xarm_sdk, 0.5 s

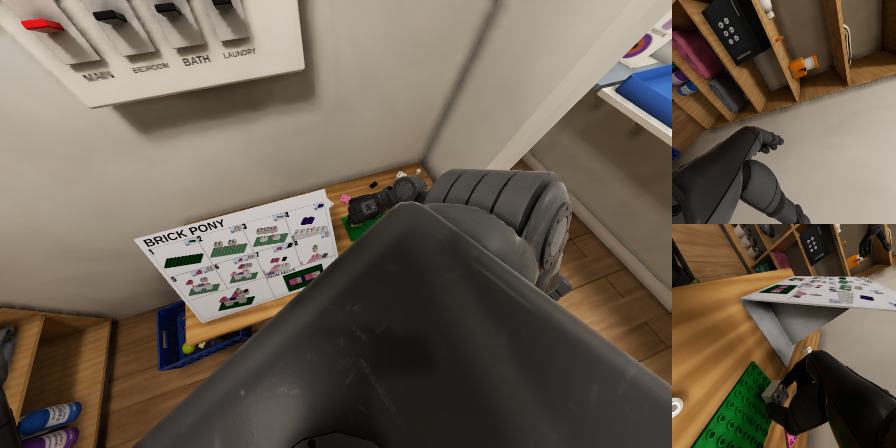R 249 -345 791, 35 -14 -93, 39 92 1, 14, tips 22 27 124, 15 66 125, 6 45 63, -10 43 56, -22 42 51. L 533 356 1129, 97 -21 14, -25 -88 40, 96, tips 15 12 123, 21 -106 124, 4 -106 125, -13 -107 122, -28 -104 102. Base. Head -44 62. Camera 36 -45 1437, 34 -33 -88, -69 -72 0
right.set_servo_cartesian([249.1, -344.7, 791.0, 179.3, 22.3, 157.1])
right.set_gripper_position(120)
right.move_thumb(22.5, 27.0, 124.4)
right.move_index(14.7, 66.4, 124.7)
right.move_middle(6.4, 44.7, 62.6)
right.move_ring(-9.9, 43.4, 55.6)
right.move_little(-21.6, 41.6, 51.0)
left.set_servo_cartesian([532.7, 356.2, 1128.7, 71.1, -65.2, 95.0])
left.set_gripper_position(850)
left.move_thumb(15.1, 12.0, 123.1)
left.move_index(21.1, -105.7, 124.2)
left.move_middle(4.0, -106.2, 125.3)
left.move_ring(-12.5, -106.9, 121.5)
left.move_little(-28.1, -104.4, 102.2)
base.move(0.0, 0.0, 0.0)
head.move(-44.0, 61.9)

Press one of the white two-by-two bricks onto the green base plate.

right.set_servo_cartesian([237.6, -354.1, 789.1, 180.2, 22.3, 156.3])
right.set_gripper_position(4)
right.move_thumb(19.5, 57.3, 113.2)
right.move_index(19.4, 39.6, 113.8)
right.move_middle(6.4, 44.8, 63.3)
right.move_ring(-10.0, 43.7, 55.4)
right.move_little(-21.0, 40.8, 51.8)
left.set_servo_cartesian([533.1, 356.2, 1128.4, 71.4, -65.2, 94.8])
base.move(-0.1, -0.2, 0.0)
head.move(-43.9, 61.9)
